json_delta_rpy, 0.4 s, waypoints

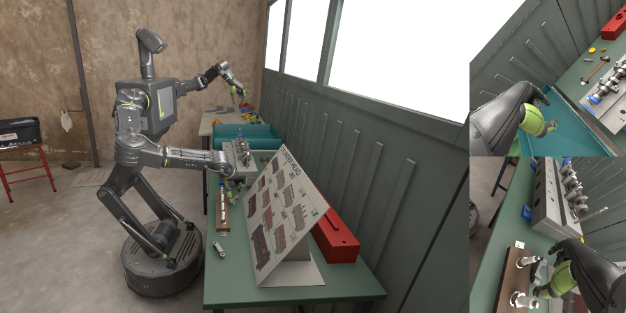R 502 -257 854, 20 -4 -98, 22 98 1, 52, tips 15 1 125, 15 93 125, 6 44 75, -10 41 66, -21 39 60. L 413 331 1137, 0 0 -100, -100 0 0, 19, tips 16 -23 124, 15 -70 125, 7 -44 74, -10 -40 66, -21 -39 59. Base. Camera 619 -1094 1403, -14 91 -40, 99 16 3

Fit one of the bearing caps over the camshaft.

{"right": {"position": {"x": -0.5, "y": -1.6, "z": -20.7}, "rotation": {"roll": -0.4, "pitch": 0.3, "yaw": -0.1}, "thumb": {"thumb_x": 0.1, "thumb_y": 0.1, "thumb_z": 0.0}, "index": {"index_x": 0.3, "index_y": -0.4, "index_z": -0.3}, "middle": {"middle_x": 0.0, "middle_y": 0.0, "middle_z": 0.1}, "ring": {"ring_x": 0.0, "ring_y": 0.0, "ring_z": 0.1}, "little": {"little_x": 0.6, "little_y": -0.2, "little_z": -0.7}}, "left": {"position": {"x": 0.3, "y": 0.1, "z": -0.2}, "rotation": {"roll": 0.1, "pitch": 0.1, "yaw": 0.1}, "thumb": {"thumb_x": 0.0, "thumb_y": 0.1, "thumb_z": 0.0}, "index": {"index_x": 0.0, "index_y": 0.3, "index_z": 0.0}, "middle": {"middle_x": 0.0, "middle_y": -0.1, "middle_z": 0.2}, "ring": {"ring_x": -0.1, "ring_y": 0.2, "ring_z": -0.1}, "little": {"little_x": 0.3, "little_y": 0.0, "little_z": 0.0}}, "base": {"forward": 0.1, "left": 0.0, "turn_left": 0.0}}
